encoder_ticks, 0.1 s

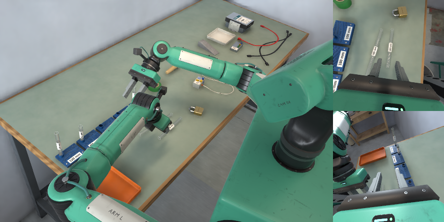R joints 37 58 -32 97 114 -73 -51, 587 -288 144, 11 82 -56, 96 -24 -15, 40. L joints 73 -7 -90 83 -100 61 -13, 450 -290 58, -11 -49 -87, -98 20 0, 40. Torso joints 649. Camera 143 459 900, 27 -68 -68, -89 -45 10
2470,2706,1689,3155,3342,1223,1468,40,2882,1972,1025,2997,911,2738,1895,40,649

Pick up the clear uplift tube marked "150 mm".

2470,2706,1689,3155,3343,1223,1468,40,2878,1973,1021,2995,908,2735,1893,40,649
